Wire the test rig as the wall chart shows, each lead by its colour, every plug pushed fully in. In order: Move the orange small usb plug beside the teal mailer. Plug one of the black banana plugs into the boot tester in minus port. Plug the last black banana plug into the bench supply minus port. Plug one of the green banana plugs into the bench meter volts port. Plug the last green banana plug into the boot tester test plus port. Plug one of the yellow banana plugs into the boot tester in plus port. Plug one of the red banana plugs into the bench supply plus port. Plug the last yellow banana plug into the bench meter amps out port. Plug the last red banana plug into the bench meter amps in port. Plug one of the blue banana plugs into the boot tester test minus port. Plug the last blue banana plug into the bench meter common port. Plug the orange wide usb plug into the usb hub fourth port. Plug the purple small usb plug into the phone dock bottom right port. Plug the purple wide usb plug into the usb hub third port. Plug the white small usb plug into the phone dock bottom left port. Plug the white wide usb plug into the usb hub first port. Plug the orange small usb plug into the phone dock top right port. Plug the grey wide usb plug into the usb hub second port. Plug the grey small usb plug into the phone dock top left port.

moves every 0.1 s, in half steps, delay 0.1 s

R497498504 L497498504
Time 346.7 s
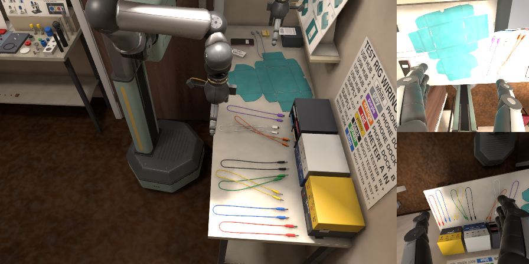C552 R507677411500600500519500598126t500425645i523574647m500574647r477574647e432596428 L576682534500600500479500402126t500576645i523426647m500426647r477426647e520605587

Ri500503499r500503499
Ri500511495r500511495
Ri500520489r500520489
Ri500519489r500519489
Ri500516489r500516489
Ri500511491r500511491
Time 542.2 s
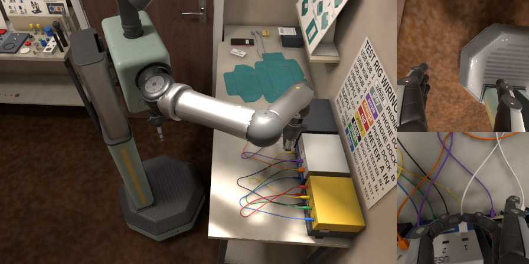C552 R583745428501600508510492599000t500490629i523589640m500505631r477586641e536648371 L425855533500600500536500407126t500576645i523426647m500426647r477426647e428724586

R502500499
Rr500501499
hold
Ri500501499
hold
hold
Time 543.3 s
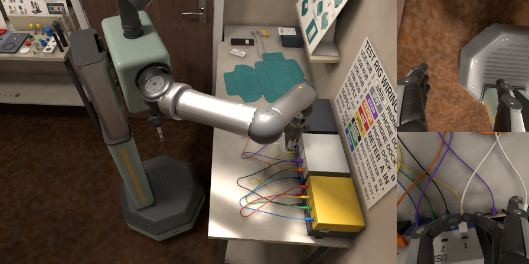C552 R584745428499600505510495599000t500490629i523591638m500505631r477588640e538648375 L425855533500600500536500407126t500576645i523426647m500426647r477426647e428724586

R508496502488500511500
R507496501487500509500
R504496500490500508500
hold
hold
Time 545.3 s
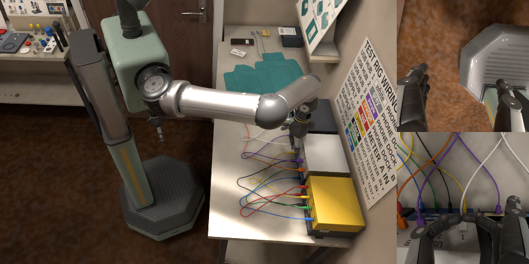C552 R589744427497600495502505600000t500489629i523588640m500505631r477581643e542646384 L425855533500600500536500407126t500576645i523426647m500426647r477426647e428724586

R517496502i500499501r500497502
Ri500496502r500498501
hold
hold
R513496502i500497502
R505496502i500497502
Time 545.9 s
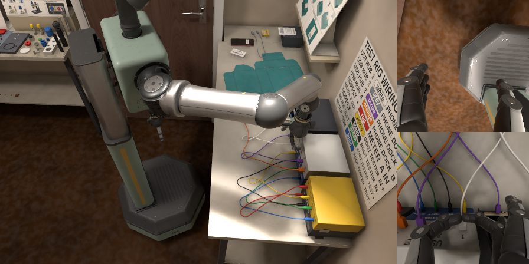C552 R589744427498600495502505600000t500489629i523584642m500505631r477578645e542646384 L425855533500600500536500407126t500576645i523426647m500426647r477426647e428724586

R504496503t500503498i500502498m500495496r500506497
R501496502t500498499i500513491m500503498r500515491
R499496503t500495500i500515490m500509499r500518489
R498496501t500494500i500513491m500510500r500516490
R497496499t500495500i500510492m500507501r500510492
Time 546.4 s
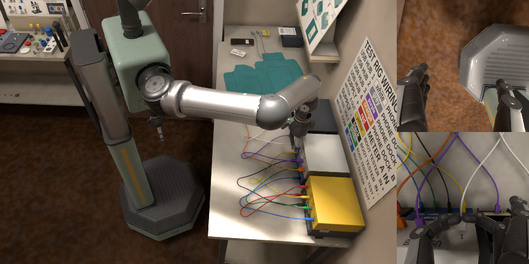C552 R589744428498600495502505600005t500487629i523595635m500510630r477593636e542646383 L425855533500600500536500407126t500576645i523426647m500426647r477426647e428724586

R495496498t500496500i500506495r500507494
R488482500t500499500
R479468503e493482492
R460466511500496500500e490480485
R446472518500490500500e490484485
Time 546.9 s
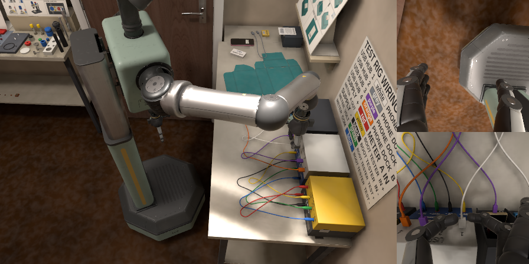C552 R586740428499600495501505600014t500483629i523602630m500515631r477602629e540643380 L425855533500600500536500407126t500576645i523426647m500426647r477426647e428724586

R448484531503470501500e493490492
R458494539505450502500e498492501
R458498548507440501500e501494506
R455498555506438499500e504492511
R453498556506436499500
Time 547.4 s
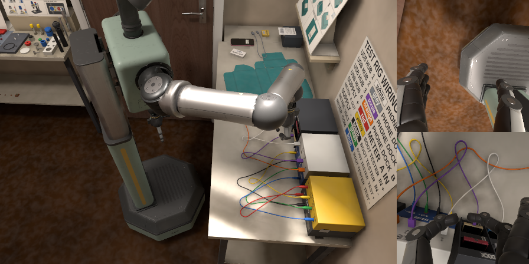C552 R573737439500600499462501593014t500483629i523602629m500515631r477602629e539641380 L425855533500600500536500407126t500576645i523426647m500426647r477426647e428724586

R454498553507438501500
R452500554509438500500
R453500556509438500500
R453498556506436503500e510490531
R455498555505438504500e512488539
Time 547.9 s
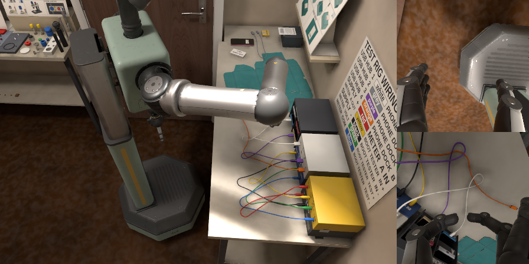C552 R560737454500600506416496554014t500483629i523602629m500515631r477602629e541639385 L425855533500600500536500407126t500576645i523426647m500426647r477426647e428724586

R453498556506438506500e513490541
R454498553506438506500e512492543
R454498553506438506500e513494548
R454500553506438506500e511494553
R459500550506438506500
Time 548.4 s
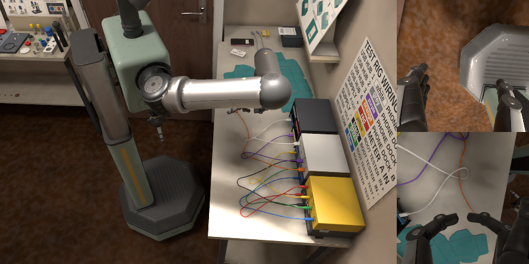C552 R548737469490599507401491497014t500483629i523602629m500515631r477602629e544637398 L425855533500600500536500407126t500576645i523426647m500426647r477426647e428724586

R463502545506442506500
R469514551505458504500
R478530555501476502500
R491534546500490500500
R497530531
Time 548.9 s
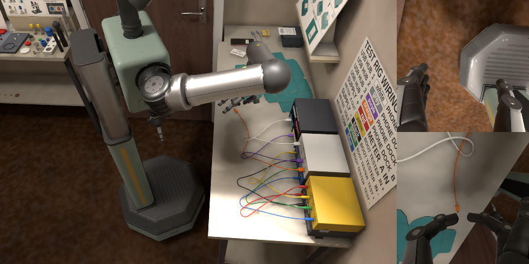C552 R539742484484599505410487458014t500483629i523602629m500515631r477602629e547639415 L425855533500600500536500407126t500576645i523426647m500426647r477426647e428724586

R499516514
hold
hold
hold
hold
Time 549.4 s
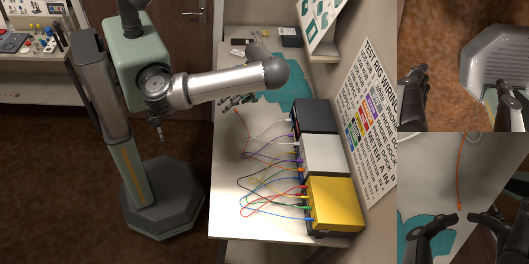C552 R540745487484599505410488458014t500483629i523602629m500515631r477602629e547641417 L425855533500600500536500407126t500576645i523426647m500426647r477426647e428724586

hold
R500498496
hold
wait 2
R497520504
R495542507e506526519
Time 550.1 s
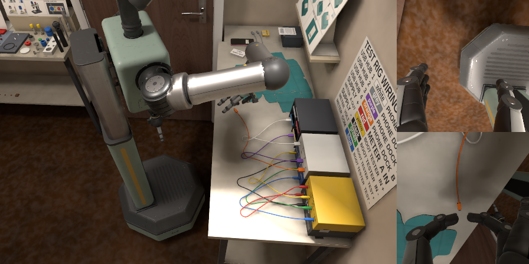C552 R540745487484599505410488458014t500483629i523602629m500515631r477602629e547642417 L425855533500600500536500407126t500576645i523426647m500426647r477426647e428724586

R493562508501498502500e506532524
R495570512503498501500
R495562507
R497544504
R496534502
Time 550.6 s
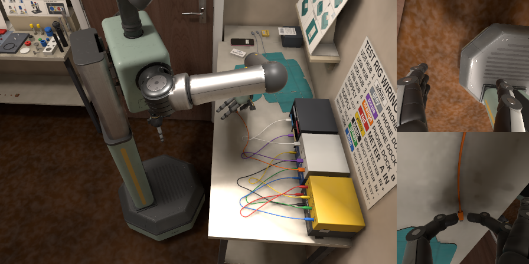C552 R539762490483598506411487457014t500483629i523602629m500515631r477602629e549652423 L425855533500600500536500407126t500576645i523426647m500426647r477426647e428724586

R495528503
R496516502
hold
hold
Rt500500502m500498500
Rt500503502m500495500
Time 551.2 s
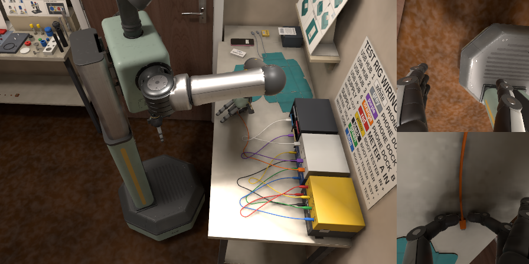C552 R539766491484599506410488457012t500485627i523602629m500514631r477602629e549654424 L425855533500600500536500407126t500576645i523426647m500426647r477426647e428724586

hold
R495502498t500503501m500495500
Rt500503501m500495500
R496502497m500495500
Rt500503501m500495500
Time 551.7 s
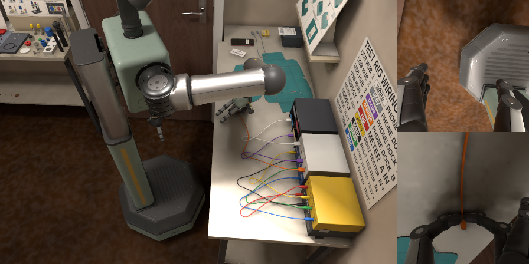C552 R539766491484599506410488457000t500490628i523602629m500507631r477602629e549654424 L425855533500600500536500407126t500576645i523426647m500426647r477426647e428724586

Rt500499501m500498499
Rt500501499i500498502m500495497r500498502
Rt500503498i500494505m500492495r500495504
Rt500504498m500491495r500494505
Ri500494505r500494505
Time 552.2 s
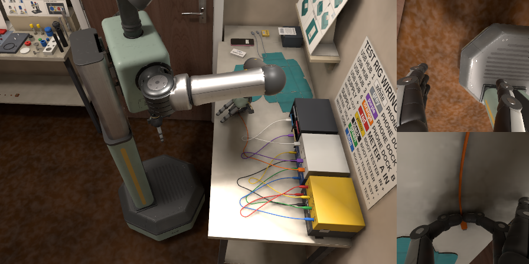C552 R538766491484598506410488457000t500490628i523598633m500506631r477598632e549654424 L425855533500600500536500407126t500576645i523426647m500426647r477426647e428724586

Ri500494505r500494505
Ri500493505r500493505
Rr500493504
Ri500496503r500493504
Ri500495503r500493504
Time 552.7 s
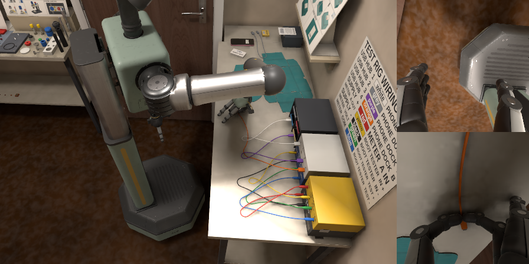C552 R538766491484598506410488457000t500490628i523590639m500506631r477588639e549654424 L425855533500600500536500407126t500576645i523426647m500426647r477426647e428724586

R496498497i500496503r500493504
R498482496i500498501r500493504
R503466494500502500500i500498501r500493503
R511464491500512500500t500503499m500494496
R519472494499526498500t500502500m500496498r500501500
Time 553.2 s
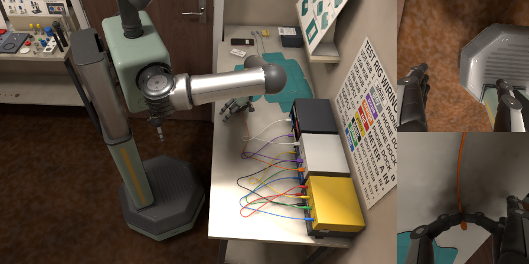C552 R540761490484598506409488461000t500489628i523586641m500506631r477578645e549651422 L425855533500600500536500407126t500576645i523426647m500426647r477426647e428724586

R532478496499542498500i500501499r500506498
R546478493497556499500t500502499r500507497
R553476489497562499500m500495497r500505497e500494475
R556476485496564497500t500503498i500499500r500502499
R551476481496562497500i500497501m500494496r500499500
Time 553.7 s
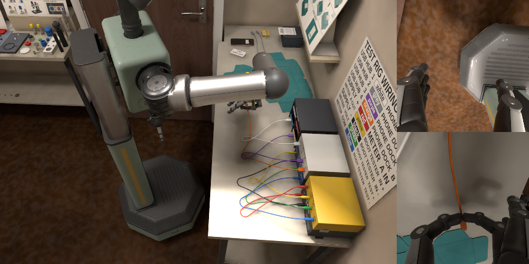C552 R552755488490599511401488511000t500489629i523587641m500506631r477586641e549650415 L425855533500600500536500407126t500576645i523426647m500426647r477426647e428724586

R547476474497564499500t500504498i500495502m500493496r500496502
R542476468496564500500i500494503m500492495r500496502
R539476463496564500500t500505497m500491494r500495502
R537478459496564500500i500496502r500496502e496494468
R536478457496562500500e495492471
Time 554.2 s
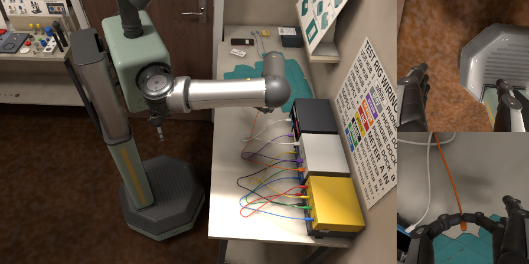C552 R565749479496599511426490567000t500490629i523580644m500506631r477580644e548650405 L425855533500600500536500407126t500576645i523426647m500426647r477426647e428724586

R534478454496562502500i500498501r500498501e494496469
R530482447496564502500
R525484434496564502500
R521486427497562504500
R518488433497560504500
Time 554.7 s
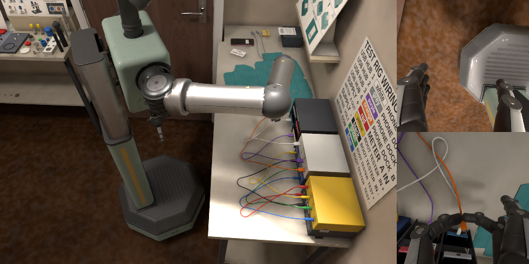C552 R573744463500600509478491597000t500490629i523578645m500506631r477578645e545650393 L425855533500600500536500407126t500576645i523426647m500426647r477426647e428724586

R517494443497554504500
R532500455498540501500
R549506464498524501500e500500500
R547510478t500503498m500494496
R538508490t500502499i500503499m500496497r500503499
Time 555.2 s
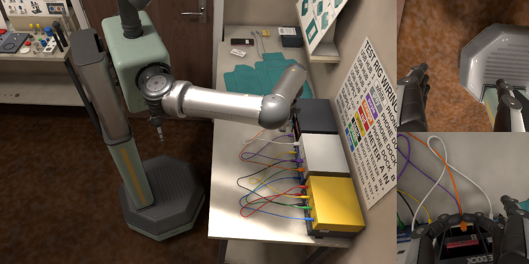C552 R583745452500600508511492599000t500490629i523578645m500506631r477578645e544651388 L425855533500600500536500407126t500576645i523426647m500426647r477426647e428724586

R519504497i500506497r500506497
R504500500501500497500i500507497r500507497
Ri500506497r500506497
hold
hold
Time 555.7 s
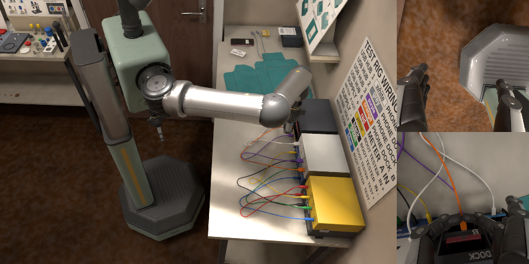C552 R586746451501600508510492599000t500490629i523586641m500506631r477586641e544651389 L425855533500600500536500407126t500576645i523426647m500426647r477426647e428724586

Ri500502499r500502499
hold
R498498501
Rr500501499
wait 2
R506492494
R515488490498500501500
R512492493
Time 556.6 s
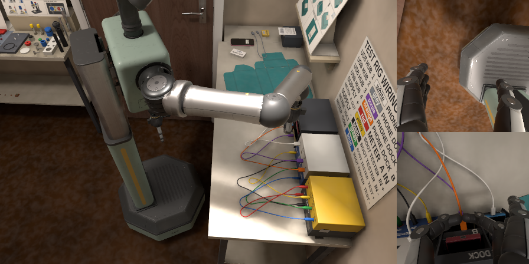C552 R587745451501600508510492599000t500490629i523588640m500506631r477589640e545651390 L425855533500600500536500407126t500576645i523426647m500426647r477426647e428724586

hold
R497498499
hold
hold
hold
R501500497
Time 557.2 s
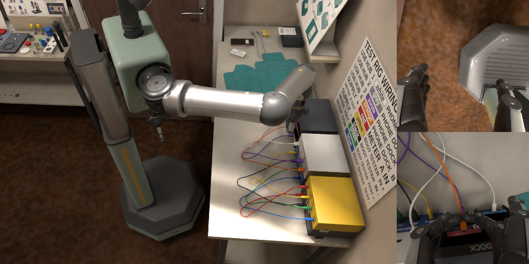C552 R588744450500600507510493599000t500490629i523588640m500506631r477589639e545651390 L425855533500600500536500407126t500576645i523426647m500426647r477426647e428724586

R504502498
R504502498
R504500500
R504500500500494500500m500495497r500499500
R504498500500490500500t500503499i500499500m500494497r500498501
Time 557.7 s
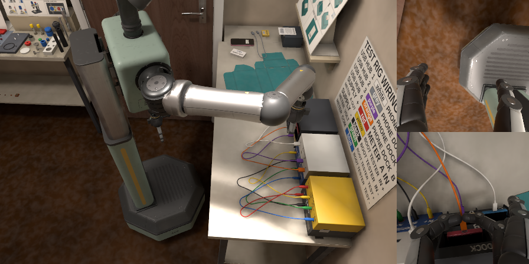C552 R589745450500600507509493599000t500489629i523588640m500506631r477588640e545651391 L425855533500600500536500407126t500576645i523426647m500426647r477426647e428724586

R509496500500490500500t500504498i500498501m500493496r500496502
R513496499500490500500i500496502r500494503
R518496499t500505497i500494503m500492495r500494503
R521496497i500494503m500491495r500495503
R521496500i500495503r500496502
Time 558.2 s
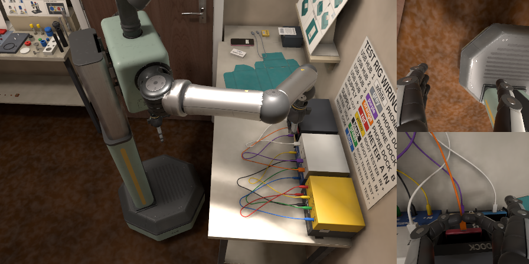C552 R591745450499600507502493600000t500489629i523582643m500506631r477581643e545651393 L425855533500600500536500407126t500576645i523426647m500426647r477426647e428724586

R516498500501500497500i500496502r500497502
Rt500506497
hold
R513498499
R509498500
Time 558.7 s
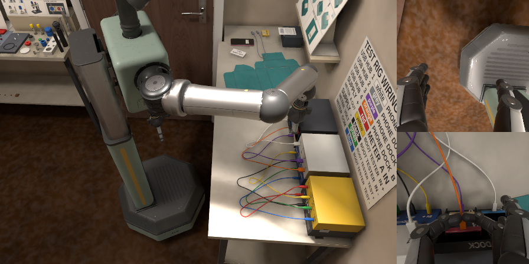C552 R591745450499600507502493600000t500489629i523578645m500506631r477579645e545651393 L425855533500600500536500407126t500576645i523426647m500426647r477426647e428724586

R504498500
R502498499t500503498i500506497m500495496r500506497
R500496500t500498499i500515491m500503498r500514492
R498496501t500495500i500518489m500508499r500519487
Rt500494500i500514491m500509500r500517488
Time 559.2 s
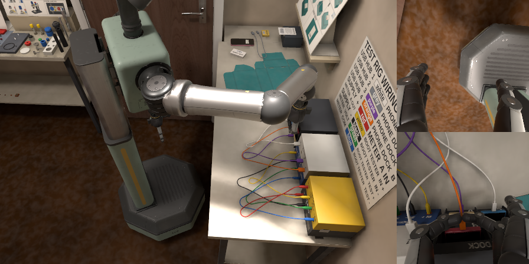C552 R591745450500600507502493600003t500488629i523590638m500508630r477591638e545651392 L425855533500600500536500407126t500576645i523426647m500426647r477426647e428724586

R496498497t500494501i500510493
R495496498t500497500i500508494r500506495
R488482500m500501500
R478468501
R463466504500496500500
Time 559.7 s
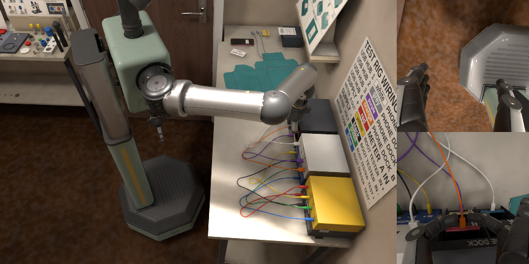C552 R589741450500600507502493600014t500483629i523603629m500515631r477602629e544649390 L425855533500600500536500407126t500576645i523426647m500426647r477426647e428724586

R454472507502490499500e490476482
R462484505501480497500t500501500e491466491
R479490503501470497500
R488496502503464496500
R488498502502464495500
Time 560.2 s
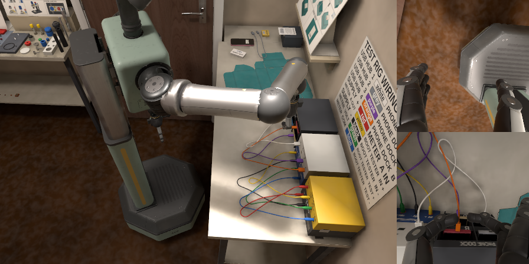C552 R581737452501600509480492598013t500484629i523603629m500515631r477602629e542644386 L425855533500600500536500407126t500576645i523426647m500426647r477426647e428724586

R488496502502464495500
R486494503502464495500
R486496503502464495500
R487496505502466495500
R489496504503466494500
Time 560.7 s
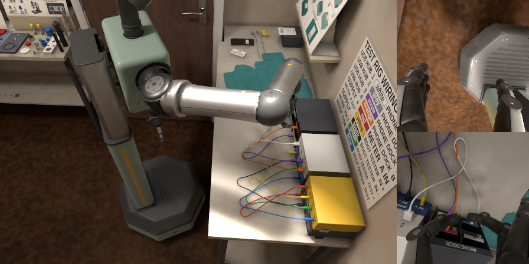C552 R578737453504599511448493585013t500484629i523603629m500515631r477602629e541643384 L425855533500600500536500407126t500576645i523426647m500426647r477426647e428724586

R489496504503468496500
R489496501501476497500
R492498502501482497500
hold
hold
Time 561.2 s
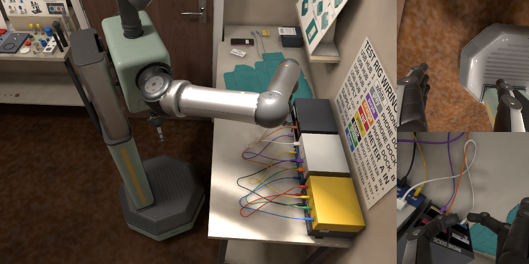C552 R576736453504599513431493572013t500484629i523603629m500515631r477602629e540643382 L425855533500600500536500407126t500576645i523426647m500426647r477426647e428724586

hold
B504502506
B510507517
B517513529
B523518539
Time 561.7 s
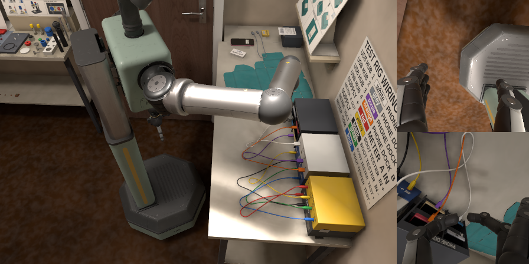C552 R579736464503599514428493569013t500484629i523603629m500515631r477602629e547643392 L424855537500600500541500409126t500576645i523426647m500426647r477426647e425724590

B529522548
B534526558
B537529566
B540532571
B542534575
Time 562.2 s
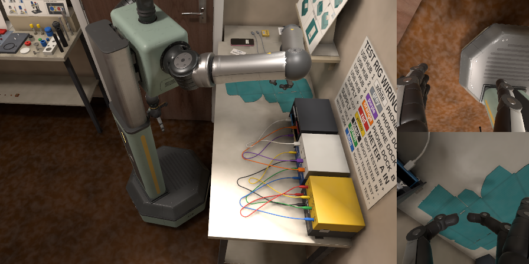C552 R586737521500599514414493551013t500484629i523603629m500515631r477602629e571643443 L419855556500600500560500420126t500576645i523426647m500426647r477426647e408724608

B543535576
B543535576
B542533574
B540531570
R497496495 B537529565
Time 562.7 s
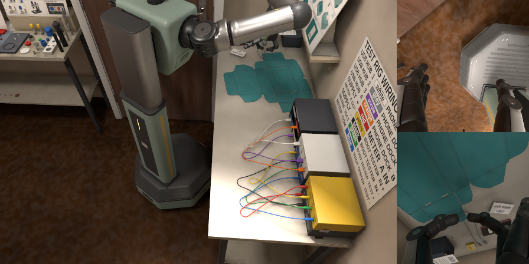C552 R577736592496599513403493525013t500484629i523603629m500515631r477602629e585643512 L407855578500600500580500441126t500576645i523426647m500426647r477426647e381724625

B532525557
B527521548
B522517538
B516512527
B509506516
